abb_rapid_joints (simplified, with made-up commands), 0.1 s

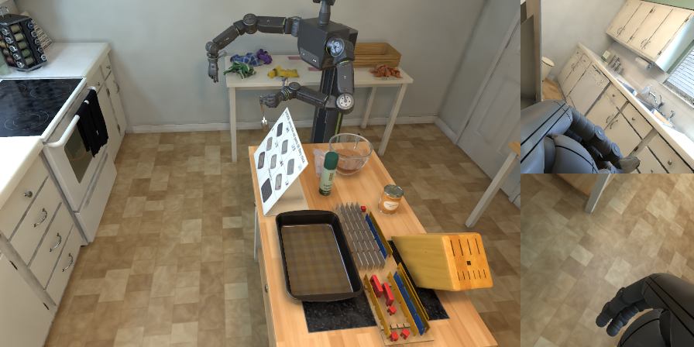R joints 95 42 -127 55 -60 62 124, 571 -395 981, -27 -44 -85, 43 74 -52, 30, tips 13 18 105, 20 60 105, 5 61 105, -8 34 55, -18 33 50. L joints 20 46 -50 123 147 66 -18, 544 174 1077, 84 -50 -18, -51 -86 -1, 0, tips 13 -33 103, 20 -42 105, 5 -43 105, -9 -36 47, -18 -36 43. Torso joints 832. Base. Camera 1333 1552 1894, -38 -66 -64, -88 48 3
T_ROB_R: MoveAbsJ [94.9,42.0,-127.3,54.8,-60.0,62.3,124.3], v10, fine, tool0;
T_ROB_R: g_MoveTo 29.7;
T_ROB_R: Set_thumb [12.7,18.2,104.8];
T_ROB_R: Set_index [19.6,60.3,105.1];
T_ROB_R: Set_middle [5.1,60.6,104.9];
T_ROB_R: Set_ring [-8.1,33.5,55.3];
T_ROB_R: Set_little [-17.8,32.8,49.8];
T_ROB_L: MoveAbsJ [20.3,46.2,-49.8,123.4,146.5,65.6,-17.7], v10, fine, tool0;
T_ROB_L: g_MoveTo 0.0;
T_ROB_L: Set_thumb [12.8,-33.4,103.2];
T_ROB_L: Set_index [20.0,-41.5,104.8];
T_ROB_L: Set_middle [4.9,-42.5,104.6];
T_ROB_L: Set_ring [-8.7,-35.9,46.8];
T_ROB_L: Set_little [-18.5,-35.5,43.0];
Set_torso [832.5];
Set_base [0.0,0.0,0.0];

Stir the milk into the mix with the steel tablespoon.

T_ROB_R: MoveAbsJ [94.8,41.9,-127.3,54.7,-60.0,62.3,124.2], v10, fine, tool0;
T_ROB_R: g_MoveTo 30.1;
T_ROB_R: Set_thumb [12.8,18.1,104.9];
T_ROB_R: Set_middle [5.2,60.1,105.8];
T_ROB_R: Set_ring [-8.1,33.4,55.1];
T_ROB_R: Set_little [-17.6,32.8,49.9];
T_ROB_L: MoveAbsJ [17.5,56.6,-44.7,129.2,151.9,64.8,-14.8], v500, fine, tool0;
T_ROB_L: Set_thumb [17.0,-64.6,85.2];
T_ROB_L: Set_index [12.5,-19.7,90.8];
T_ROB_L: Set_middle [3.0,-26.5,93.1];
T_ROB_L: Set_ring [-8.8,-36.0,46.5];
T_ROB_L: Set_little [-18.1,-35.6,43.1];
Set_base [0.1,-0.1,0.0];
